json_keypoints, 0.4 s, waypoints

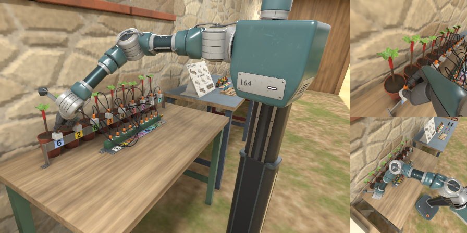R 440 -664 150, 38 -39 -84, -70 -71 1, 0, tips 18 38 124, 16 59 126, 7 44 64, -10 43 57, -22 41 51. Base. Camera 688 250 558, -68 -64 -37, -70 71 6
{"arm": {"points": [393.9, -617.8, 251.0, 446.5, -657.0, 150.1, 432.5, -671.2, 150.2], "thumb": [17.8, 37.9, 124.0], "index": [15.6, 58.9, 126.1], "middle": [6.7, 44.4, 63.8], "ring": [-10.5, 42.6, 56.7], "little": [-22.3, 41.2, 51.4]}, "base": [0.0, 0.0, 0.000]}

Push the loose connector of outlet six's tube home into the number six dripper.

{"arm": {"points": [409.1, -631.8, 269.4, 453.6, -653.4, 158.9, 431.3, -676.2, 159.0], "thumb": [14.2, 27.4, 124.7], "index": [14.4, 65.4, 125.4], "middle": [6.0, 43.5, 72.6], "ring": [-9.9, 40.8, 64.5], "little": [-21.5, 38.7, 60.1]}, "base": [0.1, 0.0, 0.001]}
